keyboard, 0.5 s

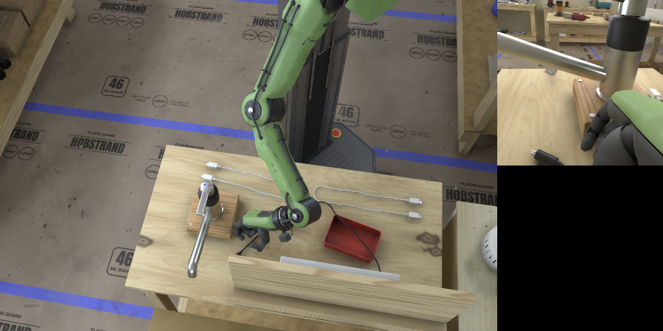R -59 1365 502, -31 87 -38, -82 -4 58, 10, tips 17 29 106, 17 65 108, 6 43 74, -10 41 66. Base. Camera 1393, -3 88 48, 100 4 0

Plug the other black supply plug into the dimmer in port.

> a7 f3 s9 middle 0 1 0 ring 0 -1 0
